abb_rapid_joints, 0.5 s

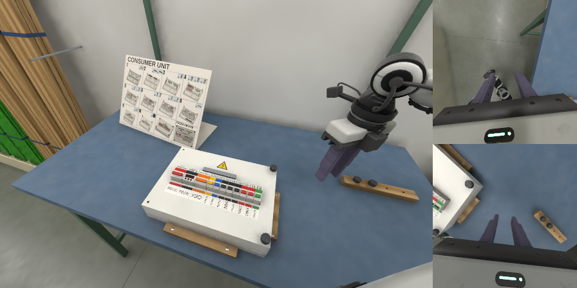R joints 131 88 -123 122 -84 96 35, 339 -398 107, 0 1 -100, -2 -100 -1, 36. L joints 106 77 -87 119 102 -104 -69, 360 352 163, 0 0 -100, 92 -38 0, 55. Torso joints 346. Base. Camera 150 -26 473, 71 -23 -67, -30 -95 0
T_ROB_R: MoveAbsJ [131.4,87.7,-123.2,121.7,-83.9,95.6,34.9], vmax, fine, tool0;
T_ROB_R: g_MoveTo 36.5;
T_ROB_L: MoveAbsJ [105.6,76.9,-87.4,118.9,102.0,-103.8,-69.0], vmax, fine, tool0;
T_ROB_L: g_MoveTo 55.1;
Set_torso [346.5];
Set_base [0.0,0.0,0.0];

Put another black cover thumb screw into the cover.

T_ROB_R: MoveAbsJ [128.4,100.2,-117.6,109.3,-92.5,101.6,-23.5], vmax, fine, tool0;
T_ROB_L: MoveAbsJ [105.6,76.8,-87.4,118.9,102.0,-103.8,-68.9], vmax, fine, tool0;
Set_base [-0.1,0.0,0.0];
